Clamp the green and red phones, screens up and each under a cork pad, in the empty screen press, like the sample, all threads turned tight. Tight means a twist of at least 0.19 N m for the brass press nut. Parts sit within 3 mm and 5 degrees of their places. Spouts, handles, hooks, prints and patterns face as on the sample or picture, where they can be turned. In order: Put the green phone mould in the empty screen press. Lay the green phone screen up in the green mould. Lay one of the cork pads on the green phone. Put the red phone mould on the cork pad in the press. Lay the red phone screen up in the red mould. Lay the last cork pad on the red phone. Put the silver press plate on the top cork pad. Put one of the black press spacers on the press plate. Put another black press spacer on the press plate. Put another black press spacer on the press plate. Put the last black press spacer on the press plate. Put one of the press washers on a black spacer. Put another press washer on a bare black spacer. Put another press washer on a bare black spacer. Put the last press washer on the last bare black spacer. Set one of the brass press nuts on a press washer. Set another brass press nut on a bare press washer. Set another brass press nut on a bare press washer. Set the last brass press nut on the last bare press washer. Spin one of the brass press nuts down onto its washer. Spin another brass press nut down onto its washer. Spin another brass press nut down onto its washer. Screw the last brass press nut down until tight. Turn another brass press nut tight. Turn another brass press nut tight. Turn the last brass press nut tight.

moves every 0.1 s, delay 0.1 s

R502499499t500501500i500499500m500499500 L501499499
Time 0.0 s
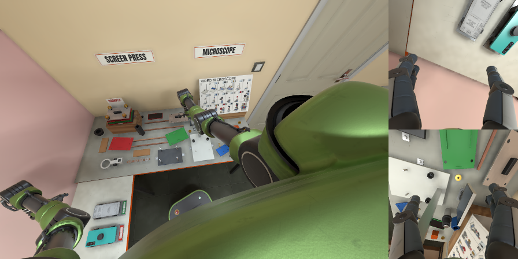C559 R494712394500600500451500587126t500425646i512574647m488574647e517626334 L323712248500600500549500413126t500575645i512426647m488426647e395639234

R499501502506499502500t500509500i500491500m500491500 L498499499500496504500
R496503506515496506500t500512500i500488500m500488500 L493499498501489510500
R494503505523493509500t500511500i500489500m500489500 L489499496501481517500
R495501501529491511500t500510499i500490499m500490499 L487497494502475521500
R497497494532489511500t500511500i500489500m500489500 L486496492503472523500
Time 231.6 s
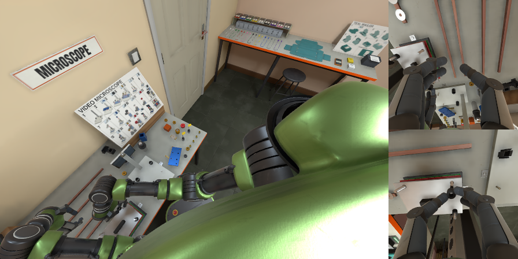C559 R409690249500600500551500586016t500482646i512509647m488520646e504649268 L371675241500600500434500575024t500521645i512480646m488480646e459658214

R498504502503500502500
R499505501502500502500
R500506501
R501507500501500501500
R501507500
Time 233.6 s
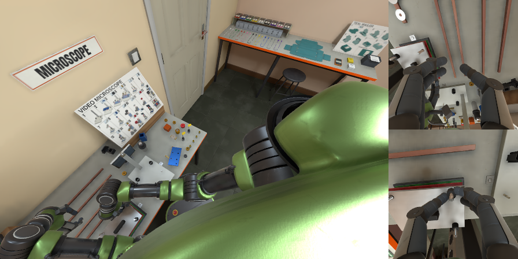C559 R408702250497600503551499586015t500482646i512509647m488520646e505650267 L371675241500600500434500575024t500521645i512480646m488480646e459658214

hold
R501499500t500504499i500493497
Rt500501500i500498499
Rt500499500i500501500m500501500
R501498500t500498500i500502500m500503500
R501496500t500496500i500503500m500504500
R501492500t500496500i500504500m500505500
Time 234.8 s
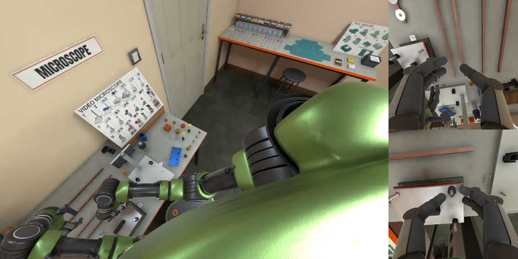C559 R408696250497600503551499586027t500477645i512521647m488523647e504650267 L371675241500600500434500575024t500521645i512480646m488480646e459658214

Rt500501500
hold
hold
hold
R510492508500496500500 L498503515500505500500
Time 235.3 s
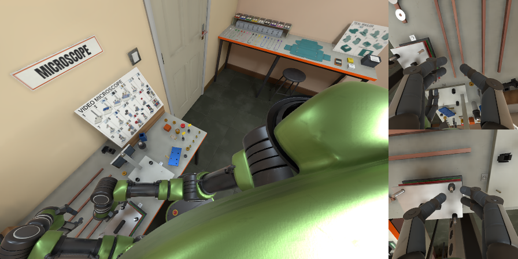C559 R408692250497600503551499586026t500478645i512521647m488521646e504650267 L371675241500600500434500575024t500521645i512480646m488480646e459658214

R520486519500491500500 L494507531500510500500
R535484534500484501500 L490513551500519499500
R546486546501478504500 L487516565500527499500
R555490553503473512500 L487519575500535498500
R559492556505469520500 L488521579500540498500
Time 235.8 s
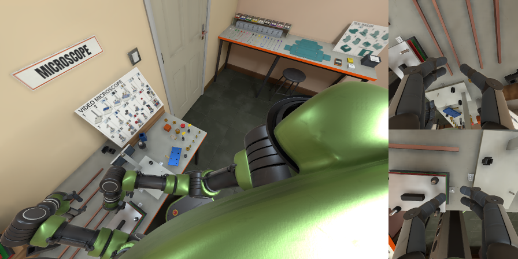C559 R421688263492600503533500595026t500478645i512521647m488521646e514654271 L367680259501600499455501589024t500521645i512480646m488480646e448659215

R558494553509468527500 L492522581501545498500
R556494550514468531500 L496523581502547498500
R555494546520469531500 L501524581502549497500
R554494545525469528500 L506526580502549497500
R555494544530470522500 L514528579502548497500
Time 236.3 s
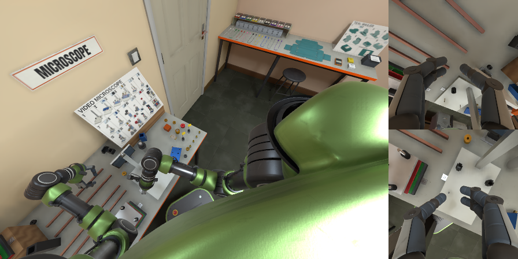C559 R439686281457590508496489599026t500478645i512521647m488521646e538659271 L365689287504600498509502600024t500521645i512480646m488480646e433657224

R556495544534470516500 L521530576503546497500
R558495543538471508500 L529532570503541497500
R559495542540472500500 L533533561503536497500
R560494540541473493500 L531533546503527498500
R560494539541474487500 L524531530502519499500
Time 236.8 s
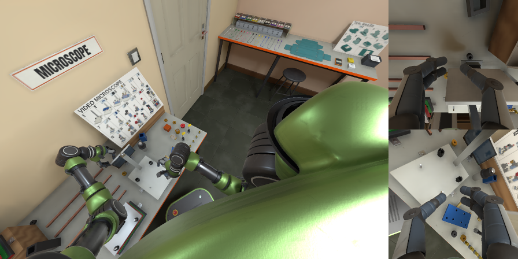C559 R460683298436573524465444575026t500478645i512521647m488521646e561657260 L373701315507600497562498579024t500521645i512480646m488480646e421651241

R559494537540475482500 L515522516502511499500
R559494535539477478500 L508512507
R559495533537477474500
R560495532534478471500
R560495531531478468500
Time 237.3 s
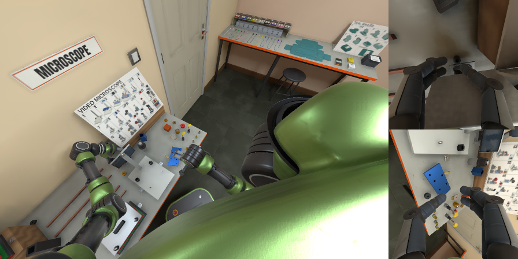C559 R483681313443571541431432524026t500478645i512521647m488521646e573653252 L378709321507600498572496570024t500521645i512480646m488480646e420649246

R561494530527478465500
R561494529522477462500
R561493529516476459500
R560494528508476458500
R560494528499475459500
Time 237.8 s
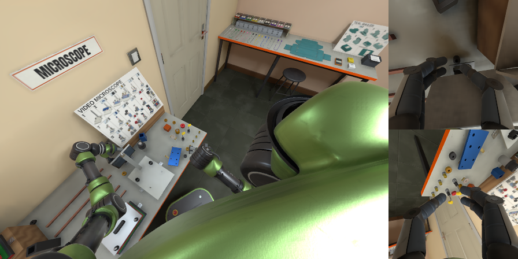C559 R506679324464580549407470480026t500478645i512521647m488521646e578649245 L378709321507600498572496570024t500521645i512480646m488480646e420649246

R559494528489474462500
R559494529481474466500
R562494531474472471500
R565494533471471477500
R569493534475472484500
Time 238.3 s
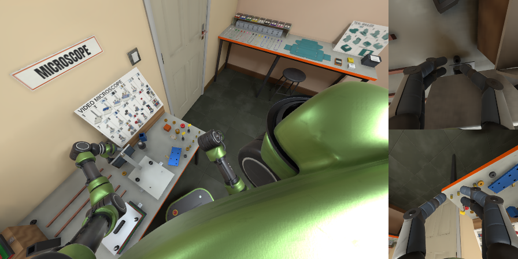C559 R530678335492597523415505448026t500478645i512521647m488521646e562653241 L378709321507600498572496570024t500521645i512480646m488480646e420649246

R570493533481474491500
R564494528489478495500
R553495523495483498500
R535496515
R519497508501495499500
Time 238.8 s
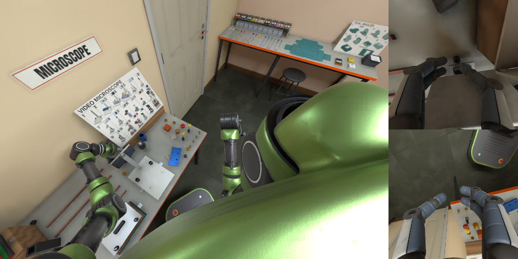C559 R555676345499600499436499423026t500478645i512521647m488521646e544658254 L378708321507600498572496570024t500521645i512480646m488480646e420649246

L500500499
hold
hold
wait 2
L502501500
L502502501
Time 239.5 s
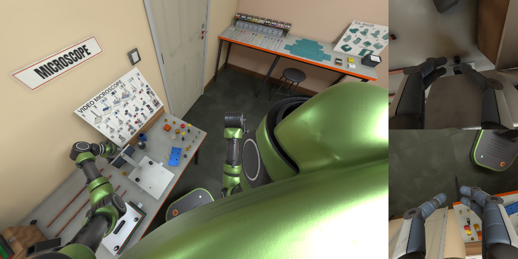C559 R557675346500600500437500422026t500478645i512521647m488521646e544658255 L378709321507600498572496570024t500521645i512480646m488480646e420649246

L503504502
L503504503499500501500
L503504503
L504504503
L504504502
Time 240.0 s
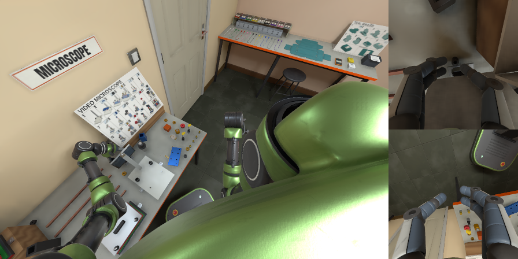C559 R557675346500600500437500422026t500478645i512521647m488521646e544658255 L379710322507600497572497570024t500521645i512480646m488480646e420649246

L504504502
L503504502
L503505502500501500500
L502505502
L502506501
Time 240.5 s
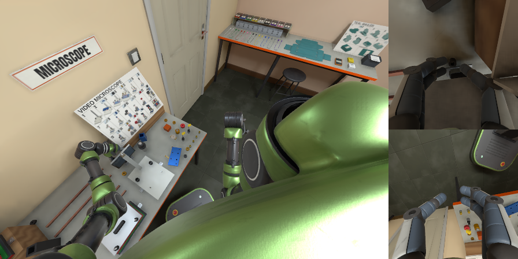C559 R557675346500600500437500422026t500478645i512521647m488521646e544658255 L380713323507600497572498569024t500521645i512480646m488480646e420648247

L501507500500500500500
L501507499
L501507499
L501507499
L500507499
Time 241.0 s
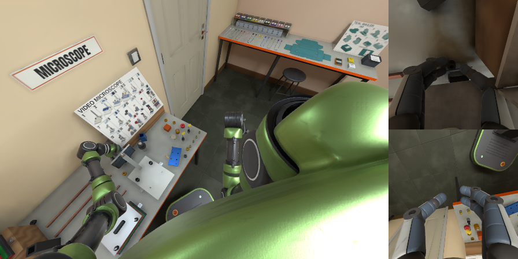C559 R557675346500600500437500422026t500478645i512521647m488521646e544658255 L381715323507600497572498569024t500521645i512480646m488480646e420648248

L500507499
hold
hold
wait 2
Lt500496500i500504500m500504500
L501500499500501500500
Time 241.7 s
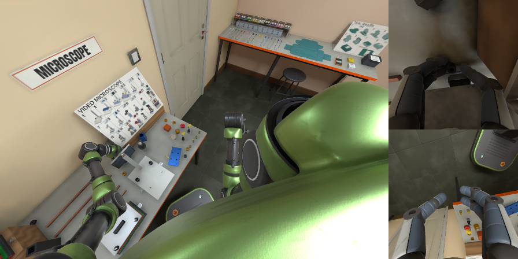C559 R557675346500600500437500422026t500478645i512521647m488521646e544658255 L380717323507600497572498569024t500521645i512480646m488480646e420648248

Li500504500m500504500
Lt500496500i500504500m500505500
Li500504500
Lt500496500i500504500m500505500
Lt500501500i500504500m500500501
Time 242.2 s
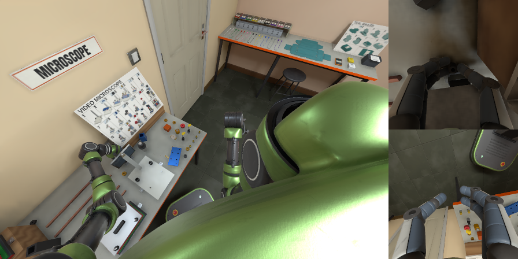C559 R557675346500600500437500422026t500478645i512521647m488521646e544658255 L381718323507600496573498569013t500516645i512486646m488486647e420648248

Li500504500m500499500
Li500505500
Li500505500m500500499
Li500505500
Li500500499m500501500
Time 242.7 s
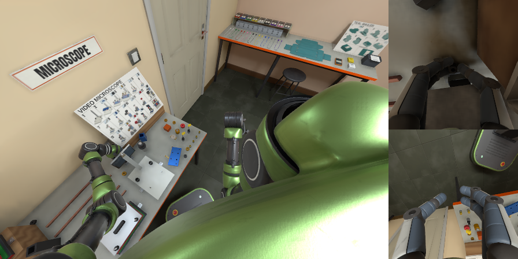C559 R557675346500600500437500422026t500478645i512521647m488521646e544658255 L381718323507600496573498569011t500517645i512493647m488485646e420648248

L500498499t500496499i500501499m500504499
L500496499t500498500i500502500m500503500
L500493499m500502500
L501489499t500499500i500501500m500502499
L501484500t500496498i500502498m500505498
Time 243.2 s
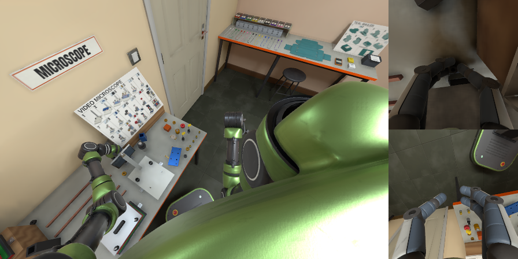C559 R557675346500600500437500422026t500478645i512521647m488521646e544658255 L380716323507600497573498569008t500516645i512495646m488486647e420648248

L501481500t500493497i500503497m500506497
L500484500i500503498
Lt500494498m500507498
hold
hold
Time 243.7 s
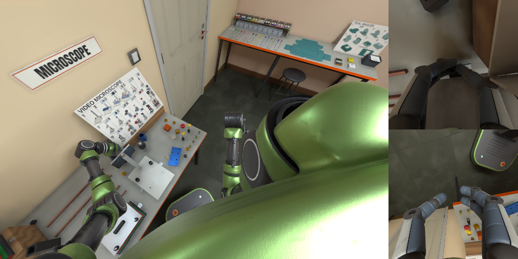C559 R557675346500600500437500422026t500478645i512521647m488521646e544658255 L380711323507600496573498569004t500513644i512498644m488486647e420648248

Lt500496499m500509497
L501499499
L500497498
L496485494
L490470488
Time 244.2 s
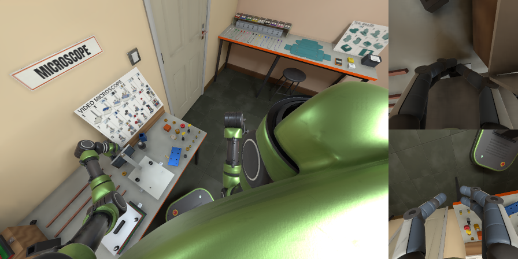C559 R557675346500600500437500422026t500478645i512521647m488521646e544658255 L380711323507600496573498569004t500513644i512498644m488487647e420648247

L480458475
L470453462500499500500
L463456449500491501500
L459462442500481502500
L462471441499469503500
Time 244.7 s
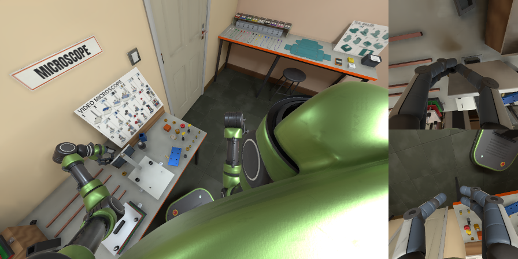C559 R557675346500600500437500422026t500478645i512521647m488521646e544658255 L369694309506600498567498574004t500514644i512498644m488487647e418650241

L465477445499460504500
L469483449499455505500
R501500500 L471486453500454505500
L474488457501461504500
L477490463501470503500
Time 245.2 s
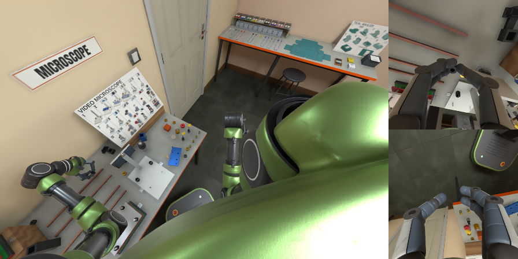C559 R557675346500600500437500422026t500478645i512521647m488521646e544658255 L357688291502600499523500597004t500514644i512498644m488487647e422654231

L484493475501481502500
L492496486
hold
L500499498
hold
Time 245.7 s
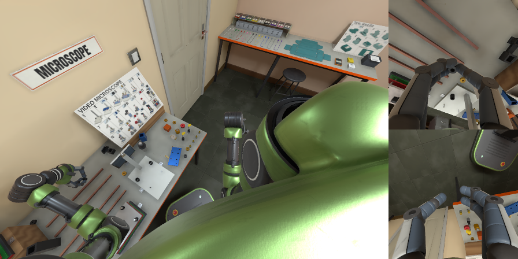C559 R557675346500600500437500422026t500478645i512521647m488521646e544658255 L352686283500600500501500600004t500514644i512498644m488487647e425655227

hold
B499498503
B497491513
B495481528
B493470544
B491462556
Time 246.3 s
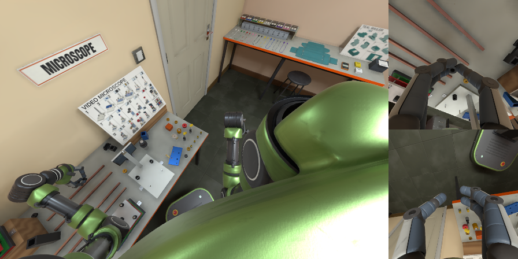C559 R558675347500600500437500422026t500478645i512521647m488521646e545658255 L353686283500600500501500600004t500514644i512498644m488487647e425655229

B489455565
B488450572
B488448576
B488448576
B489451572
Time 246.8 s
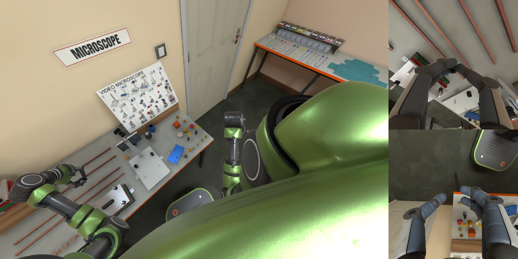C559 R557675347500600500437500422026t500478645i512521647m488521646e542658254 L352686283500600501501499600004t500514644i512498644m488487647e422655229

Li500501500m500509496 B489455566
B491462557
B492470545
B495480531
B497490516
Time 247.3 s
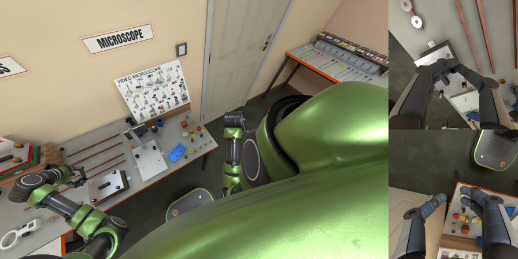C559 R556676346500600500437500422026t500478645i512521647m488521646e543658255 L351685283500600500501500600003t500514644i512499644m488487646e423655227

hold
hold
hold
hold
hold
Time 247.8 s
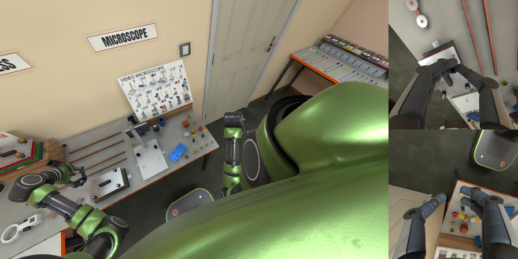C559 R557675346500600500437500422026t500478645i512521647m488521646e545658256 L352686283500600500501500600003t500514644i512499644m488487646e426655227

hold
hold
hold
hold
hold
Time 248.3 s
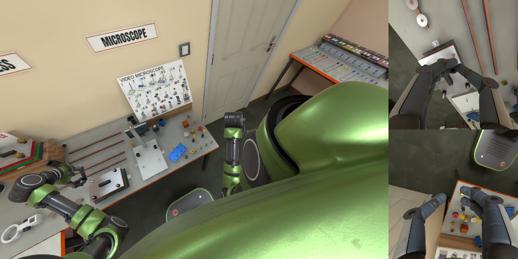C559 R557675346500600500437500422026t500478645i512521647m488521646e544658255 L352686283500600500501500600003t500514644i512499644m488487646e425655227

hold
L502507501500500497500
L502514502501501495500
L501515502501501495500
hold
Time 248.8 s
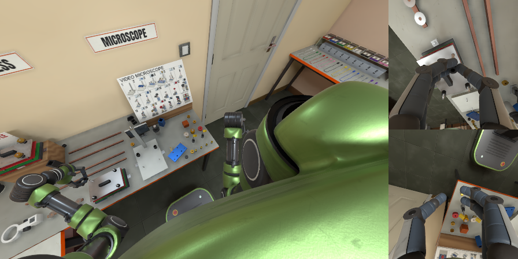C559 R557675346500600500437500422026t500478645i512521647m488521646e544658255 L352689284504600501502499600003t500514644i512499644m488487646e424655227

hold
hold
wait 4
L502500499
hold
hold
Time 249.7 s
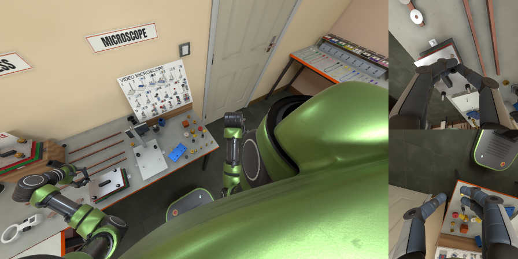C559 R557675346500600500437500422026t500478645i512521647m488521646e544658255 L352690284505600501502499600003t500514644i512499644m488487646e424655227

L501499499
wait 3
L499501499499500500500
L498502499498500500500
L498503499
L498503499498500500500
L498504499498500500500
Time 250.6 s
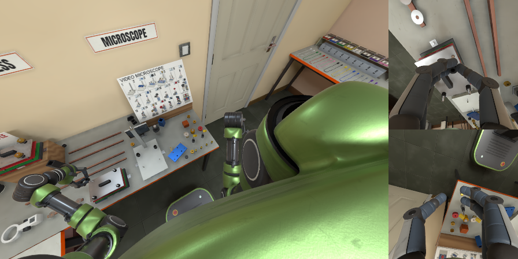C559 R557675346500600500437500422026t500478645i512521647m488521646e544658255 L352691284505600499502500600003t500514644i512499644m488487646e423655228

L498504499
L499505500
L499506500
L500506500
L500507499
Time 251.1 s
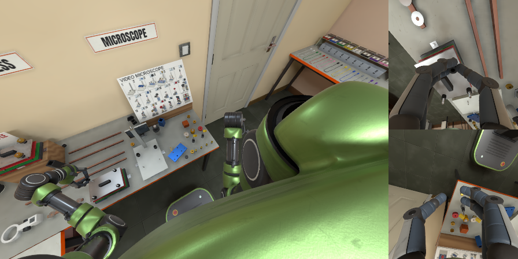C559 R557675346500600500437500422026t500478645i512521647m488521646e544658255 L351693284505600498502502600003t500514644i512499644m488487646e423654228

L501506499
L501507499
L501507499
L501507499
L501507499
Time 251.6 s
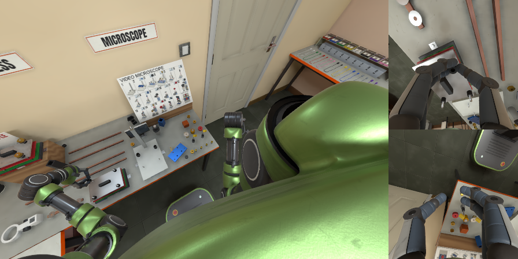C559 R557675346500600500437500422026t500478645i512521647m488521646e544658255 L351696284505600498502502600003t500514644i512499644m488487646e423655228

L500507499
L500507499
L500507500
L501507500
L501507499
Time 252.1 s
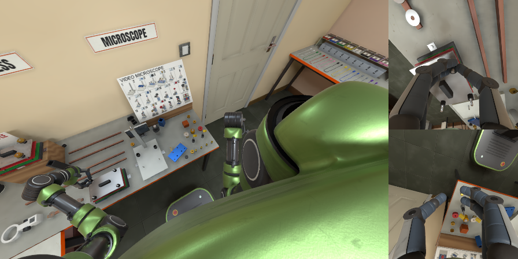C559 R557675346500600500437500422026t500478645i512521647m488521646e544658255 L351699284505600498502502600003t500514644i512499644m488487646e423655228

L501507499
L500506499
hold
hold
hold
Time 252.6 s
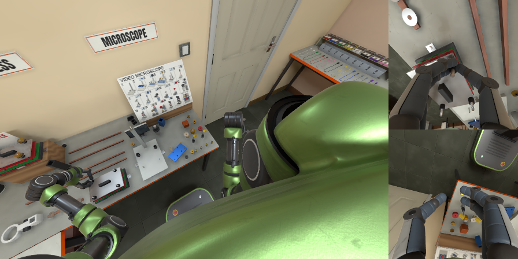C559 R557675346500600500437500422026t500478645i512521647m488521646e544658255 L351701284505600498502502600003t500514644i512499644m488487646e424655228

hold
Lt500498499m500505498
L501498499t500499500m500501500
Lt500501500i500498500m500498500
Lt500503500i500497500m500497500
L500496500t500504500i500495501m500496500
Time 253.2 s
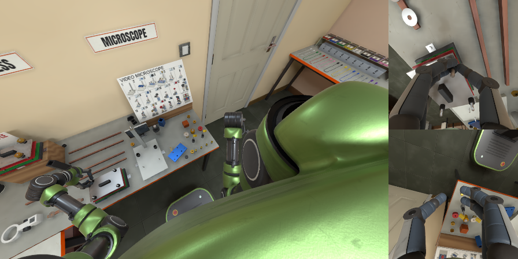C559 R557675346500600500437500422026t500478645i512521647m488521646e544658255 L351701284505600498502502600005t500515645i512499644m488486647e424655227

L500492500t500504500m500496500
L500486500i500490501m500498500
L501481499i500488502m500499500
L501478499i500489502
L501478499t500500501i500493502
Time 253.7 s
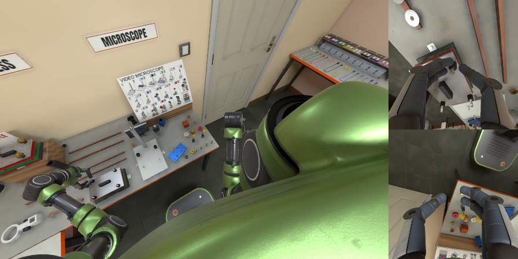C559 R557675346500600500437500422026t500478645i512521647m488521646e544658255 L351698284505600498502502600016t500519645i512489645m488482647e424655228

L501483499i500496501
hold
hold
Li500499500
hold
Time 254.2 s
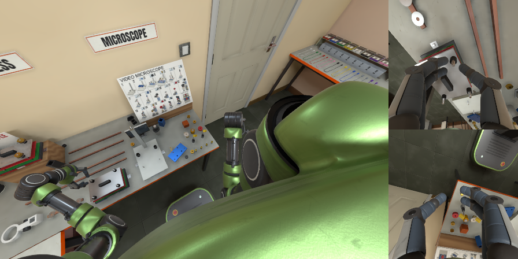C559 R557675346500600500437500422026t500478645i512521647m488521646e544658255 L351692284505600498502502600020t500519646i512482647m488482647e423654228

hold
Lt500503501i500497501m500497501
Lt500516504i500484504m500484504
Lt500533504i500465504m500465504
Lt500544501i500452500m500452500
Lt500540496m500462497
Lt500527495i500475495m500474495
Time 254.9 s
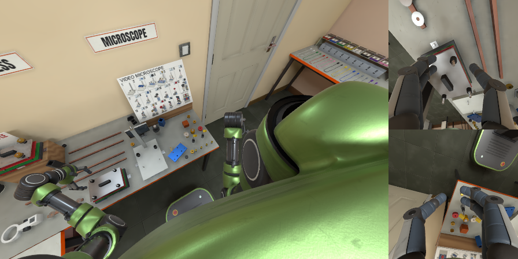C559 R557675346500600500437500422026t500478645i512521647m488521646e544658255 L351692284505600498502502600095t500556650i512443651m488444651e423654228

hold
Li500494498
hold
L494501494500498500500t500492500i500508500m500508500
L482505484500496501500t500488500i500512500m500512500
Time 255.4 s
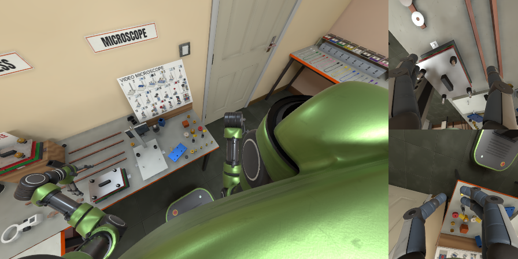C559 R557675346500600500437500422026t500478645i512521647m488521646e544658255 L351692284505600498502502600126t500575646i512426647m488426647e423654228

L467510470500492501500t500489500m500511500
L453515458500488502500t500490499i500510499m500510499
L443518449500484502500t500489499i500510499m500511499
L437520444500480502500t500489500i500511500m500511500
L435520442500478503500t500488500i500512500m500512500
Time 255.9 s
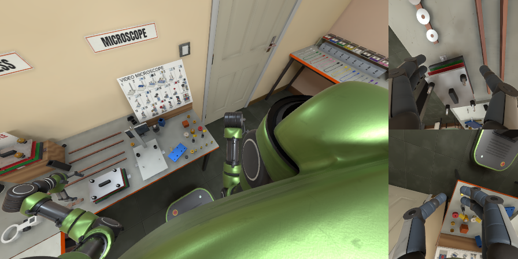C559 R557675346500600500437500422026t500478645i512521647m488521646e544658255 L336697271504600499489502599095t500557645i512445646m488445646e415652226

L435521442500477503500t500488497i500512497m500513496
L437524443500478503500t500488494i500512493m500512493
L440528446500480503500t500487487i500513487m500513486
L450532454500483503500t500487487i500512487m500511488
L464534466500487502500t500489490i500511491m500510491
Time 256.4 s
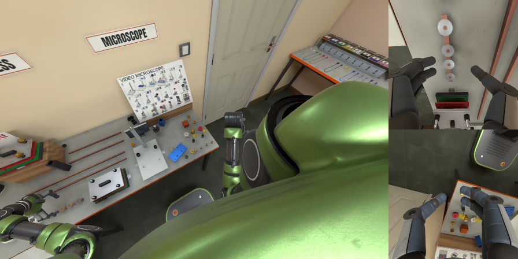C559 R557675346500600500437500422026t500478645i512521647m488521646e544658255 L311707249502600500460501592055t500538637i512465637m488465637e401646221

L478529479500491502500t500498499i500499500m500499500
L490519490t500500499i500499500m500500499
Lt500498499i500504499m500505499
L500502499t500498498i500502497m500503498
Lt500498498i500502498m500503499
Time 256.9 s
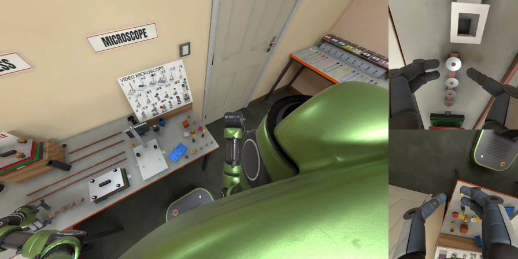C559 R557675346500600500437500422026t500478645i512521647m488521646e545658255 L303716242501600500452500587044t500531631i512469633m488470632e396643220

Lt500499499i500501499
Lt500496498i500503499m500502499
Lt500494498i500505499m500504499
Lt500494498i500505499m500505499
L501498501t500500501i500500501m500501500
Li500500501
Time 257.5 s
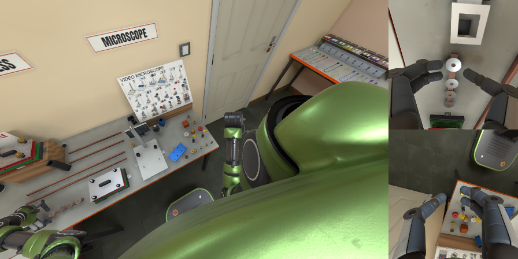C559 R557675346500600500437500422026t500478645i512521647m488521646e545658255 L303716242500600500451500587032t500525628i512475630m488476630e396643220

Lt500502502
L501498500
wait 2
L501500499
L500502499500501500500
L500504499
